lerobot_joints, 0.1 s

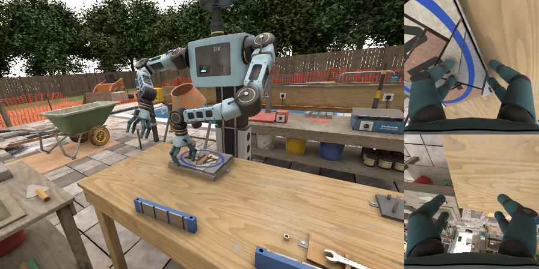R joints 47 86 -85 134 30 -61 -26, 381 -332 163, 43 -13 -89, -3 99 -16, 90, tips 18 -53 131, 19 53 131, -19 53 131, -19 -53 131. L joints 44 7 -86 84 -135 82 52, 345 -51 52, -1 -1 -100, 90 -44 0, 60, tips 19 38 131, 19 -38 131, -19 -39 131, -19 39 131. Torso joints 839. Base. Camera 943 489 458, -77 -54 -33, -55 83 -7
{"right_j1.pos": 47.2, "right_j2.pos": 86.2, "right_j3.pos": -85.1, "right_j4.pos": 134.3, "right_j5.pos": 30.0, "right_j6.pos": -60.5, "right_j7.pos": -25.8, "right_grip.pos": 80, "right_thumb_x.pos": 18.2, "right_thumb_y.pos": -53.3, "right_thumb_z.pos": 131.0, "right_index_x.pos": 18.6, "right_index_y.pos": 52.5, "right_index_z.pos": 130.7, "right_middle_x.pos": -18.6, "right_middle_y.pos": 52.8, "right_middle_z.pos": 130.9, "right_ring_x.pos": -18.6, "right_ring_y.pos": -53.0, "right_ring_z.pos": 131.1, "left_j1.pos": 43.8, "left_j2.pos": 7.0, "left_j3.pos": -86.0, "left_j4.pos": 83.6, "left_j5.pos": -135.0, "left_j6.pos": 82.4, "left_j7.pos": 51.5, "left_grip.pos": 53, "left_thumb_x.pos": 19.0, "left_thumb_y.pos": 37.5, "left_thumb_z.pos": 130.5, "left_index_x.pos": 18.6, "left_index_y.pos": -38.2, "left_index_z.pos": 130.6, "left_middle_x.pos": -18.6, "left_middle_y.pos": -38.8, "left_middle_z.pos": 131.1, "left_ring_x.pos": -18.6, "left_ring_y.pos": 39.1, "left_ring_z.pos": 131.0, "t1.pos": 839.1, "forward.pos": 0.0, "left.pos": 0.0, "turn_left.pos": 0.0}

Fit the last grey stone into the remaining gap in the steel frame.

{"right_j1.pos": 47.2, "right_j2.pos": 86.2, "right_j3.pos": -85.1, "right_j4.pos": 134.3, "right_j5.pos": 30.1, "right_j6.pos": -60.6, "right_j7.pos": -25.8, "right_grip.pos": 81, "right_thumb_x.pos": 18.2, "right_thumb_y.pos": -53.5, "right_thumb_z.pos": 131.0, "right_index_x.pos": 18.6, "right_index_y.pos": 52.9, "right_index_z.pos": 130.6, "right_middle_x.pos": -18.6, "right_middle_y.pos": 53.2, "right_middle_z.pos": 130.9, "right_ring_x.pos": -18.6, "right_ring_y.pos": -53.4, "right_ring_z.pos": 131.0, "left_j1.pos": 44.6, "left_j2.pos": 7.6, "left_j3.pos": -85.4, "left_j4.pos": 85.8, "left_j5.pos": -134.3, "left_j6.pos": 84.1, "left_j7.pos": 52.1, "left_grip.pos": 54, "left_thumb_x.pos": 19.0, "left_thumb_y.pos": 38.5, "left_thumb_z.pos": 131.5, "left_index_x.pos": 18.6, "left_index_y.pos": -39.2, "left_index_z.pos": 130.4, "left_middle_x.pos": -18.6, "left_middle_y.pos": -38.3, "left_middle_z.pos": 131.1, "left_ring_x.pos": -18.6, "left_ring_y.pos": 38.9, "left_ring_z.pos": 131.0, "t1.pos": 839.2, "forward.pos": 0.2, "left.pos": 0.0, "turn_left.pos": 0.0}
